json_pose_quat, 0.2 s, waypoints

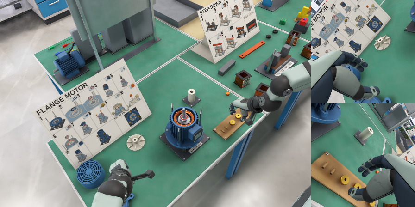R 454 -285 81, 0 -1 -100, 99 -13 0, 36, tips 12 15 104, 20 64 105, 5 64 105, -8 34 55. L 534 218 138, -2 -16 -99, -99 16 0, 45, tips 12 -10 105, 20 -68 105, 5 -68 105, -9 -34 55. Base. Camera 179 297 902, 53 -35 -77, -64 -76 -10
{"right": {"position": [0.454, -0.285, 0.081], "rotation": [0.002, 0.751, 0.660, -0.002], "gripper": 0.036, "thumb": [0.012, 0.015, 0.104], "index": [0.020, 0.064, 0.105], "middle": [0.005, 0.064, 0.105], "ring": [-0.008, 0.034, 0.055]}, "left": {"position": [0.534, 0.218, 0.138], "rotation": [0.059, 0.647, -0.758, 0.053], "gripper": 0.045, "thumb": [0.012, -0.010, 0.105], "index": [0.020, -0.068, 0.105], "middle": [0.005, -0.068, 0.105], "ring": [-0.009, -0.034, 0.055]}, "base": [0.000, 0.000, 0.000]}

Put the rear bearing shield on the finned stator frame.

{"right": {"position": [0.454, -0.286, 0.081], "thumb": [0.012, 0.015, 0.105], "index": [0.020, 0.065, 0.105], "middle": [0.006, 0.065, 0.105]}, "left": {"position": [0.527, 0.273, 0.110], "rotation": [0.028, 0.652, -0.757, 0.029], "gripper": 0.046, "thumb": [0.013, -0.010, 0.105], "middle": [0.005, -0.068, 0.106]}}
